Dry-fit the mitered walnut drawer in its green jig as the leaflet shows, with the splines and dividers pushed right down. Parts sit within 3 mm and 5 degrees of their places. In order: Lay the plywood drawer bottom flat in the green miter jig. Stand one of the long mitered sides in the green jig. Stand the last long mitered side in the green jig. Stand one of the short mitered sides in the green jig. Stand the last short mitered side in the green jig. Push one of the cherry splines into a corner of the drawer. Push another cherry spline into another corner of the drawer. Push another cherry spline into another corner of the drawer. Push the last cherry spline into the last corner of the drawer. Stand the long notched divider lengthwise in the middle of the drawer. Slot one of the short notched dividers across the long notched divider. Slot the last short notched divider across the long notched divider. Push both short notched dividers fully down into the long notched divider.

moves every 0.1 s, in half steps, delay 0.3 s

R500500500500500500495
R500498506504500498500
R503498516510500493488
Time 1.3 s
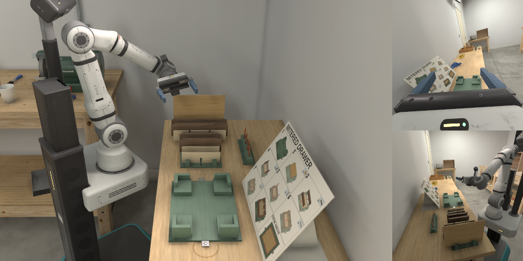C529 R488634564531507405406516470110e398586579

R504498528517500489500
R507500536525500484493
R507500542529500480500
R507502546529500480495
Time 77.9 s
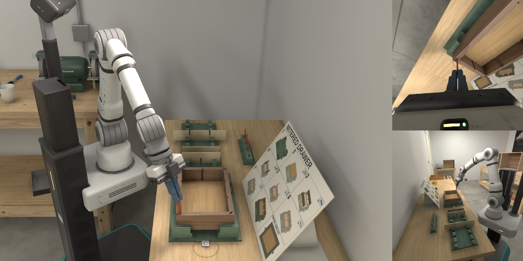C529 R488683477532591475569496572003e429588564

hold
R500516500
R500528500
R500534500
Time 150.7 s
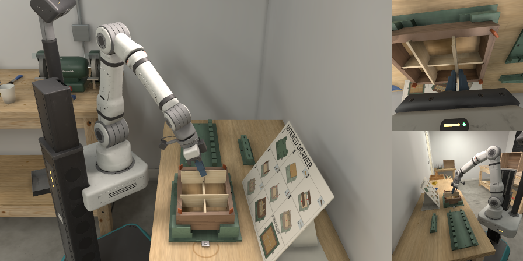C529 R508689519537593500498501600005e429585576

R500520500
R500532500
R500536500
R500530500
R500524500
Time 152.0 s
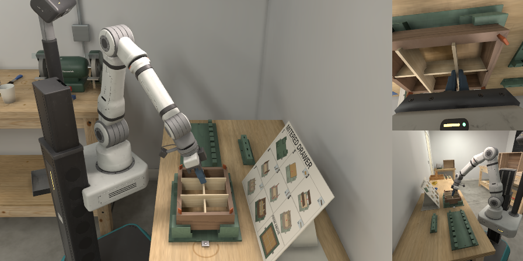C529 R508696519537593501498500600005e433587572

hold
hold
hold
hold
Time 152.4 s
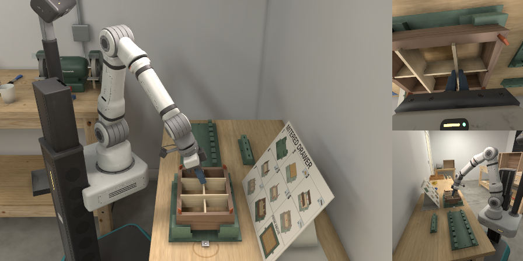C529 R508696519536593501498500600005e433587572

hold
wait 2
R500478502
R500458498500500500521
R503458486
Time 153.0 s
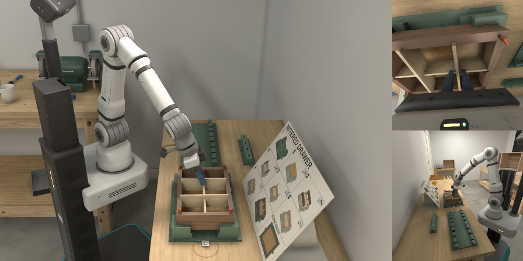C529 R508696519536593501498500600018e433587572

R508474471500500502540
R509490463500500504540
R509500463500500502540
R507504465500500502540
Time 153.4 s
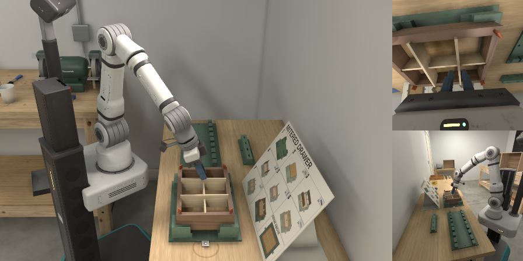C529 R509689517536593501498500600024e431586573

R508506469500500502533
R504504480
hold
hold
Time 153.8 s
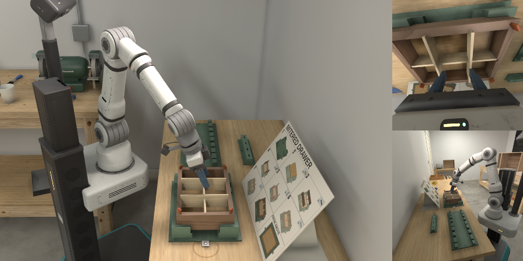C529 R510689509534594501498499600060e434588569

hold
hold
R502504500
R502508500
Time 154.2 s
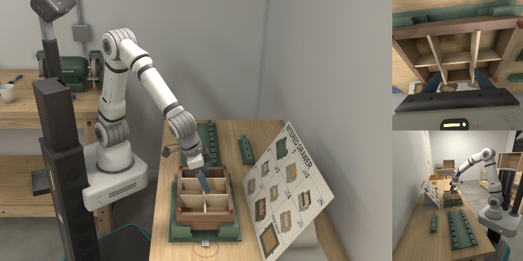C529 R511690508534594501498499600080e436588567

R500510500
R498510500
R500512500
R500512500
R500512502
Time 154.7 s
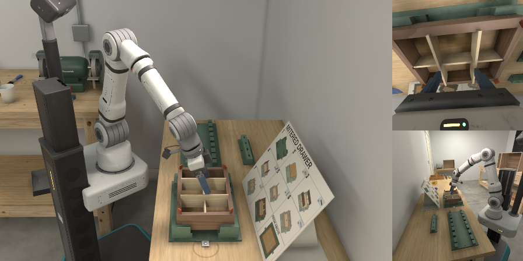C529 R511691508534594501498499600080e436589566

R500512502
R500516502
R500520502
R500522500
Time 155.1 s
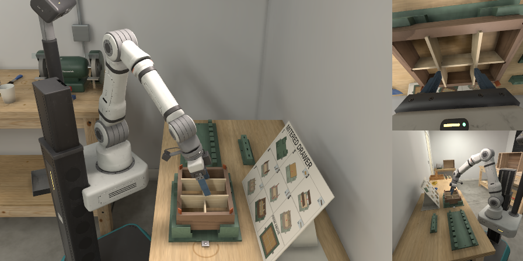C529 R511693508534594501498500600080e437589566

R500518500
R502516500
R502518500
R502522500
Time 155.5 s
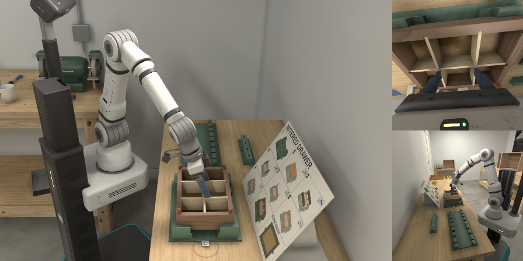C529 R511695508534594501498499600080e438589565

R502526500
hold
hold
R502504500
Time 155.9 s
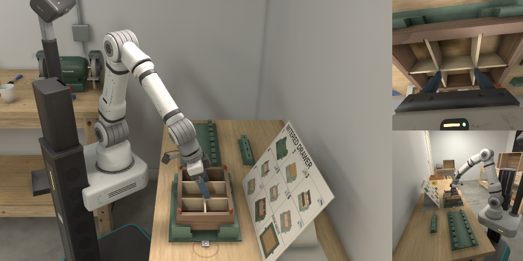C529 R511696508534594501498500600080e438589565

R500478500500500502505
R494444500500500498500
R486416501500500494515
R476410500499500492500
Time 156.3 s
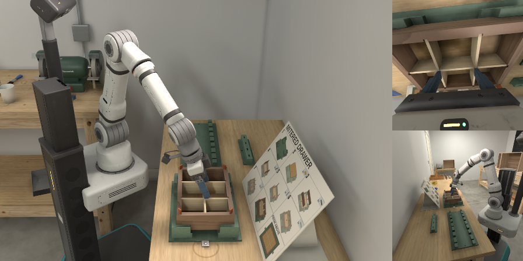C529 R511695508534594501498499600080e438589565

R474414498499500492507
R476428500501500492500
R482446499502500494500
R490472499500500496500
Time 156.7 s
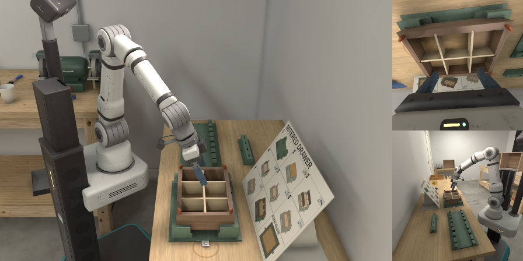C529 R507679508538593501498500600099e431587571

hold
hold
hold
hold
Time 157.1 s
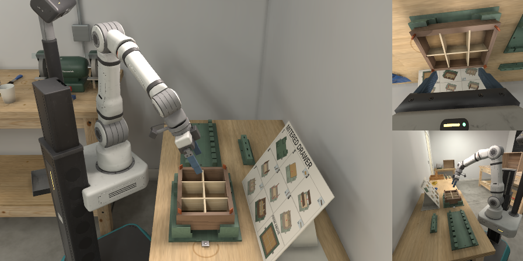C529 R504669508542591501498500600100e425585576

hold
hold
hold
hold
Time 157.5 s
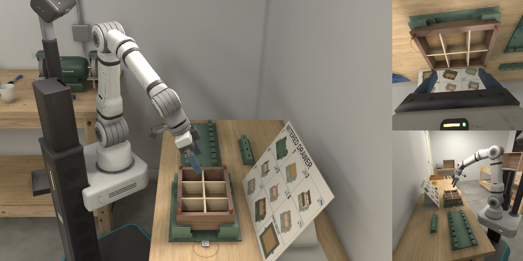C529 R504669507542591501498500600100e425585577

hold
hold
hold
hold
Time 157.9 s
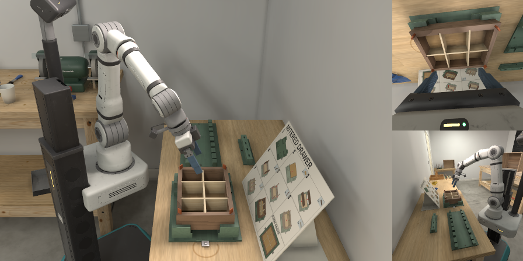C529 R504669507542591501498500600100e425585577

done
